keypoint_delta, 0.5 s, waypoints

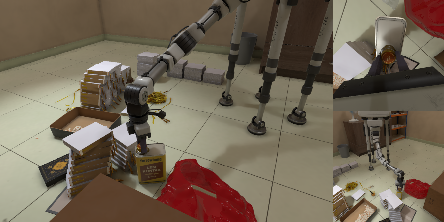R -108 543 648, 0 100 0, 39 0 -92, 38. Camera 720, -1 51 86, 100 2 0

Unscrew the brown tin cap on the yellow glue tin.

R503516504510500461494500541
